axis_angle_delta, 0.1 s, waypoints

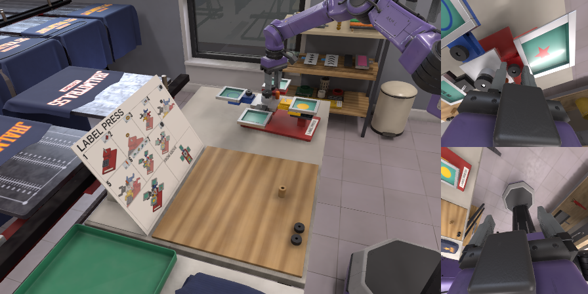R 358 11 389, 0 0 -100, 0 -100 0, 94. L 627 369 118, 0 0 -100, 19 -98 0, 34. Base. Camera -416 963 693, 76 -27 -59, -35 -93 -4

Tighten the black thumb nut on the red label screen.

right position: 0.0 0.0 0.0
left position: 0.0 0.0 0.0; rotation: 0.00 0.00 1.00 37.0
base: 0.0 0.0 0.0
